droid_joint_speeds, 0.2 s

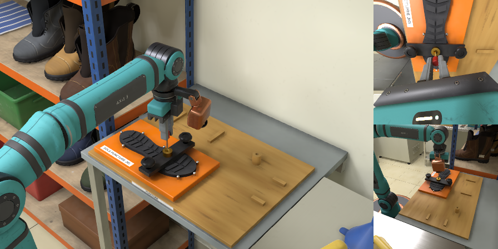R joints -17 -12 103 0 89 83, 510 137 133, 0 0 -100, 91 42 0, 14. Camera -135 -809 981, 49 65 -58, 79 -61 -1

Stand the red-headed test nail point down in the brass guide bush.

[0.00, 0.00, 0.08, 0.00, -0.07, 0.00, 1.00]
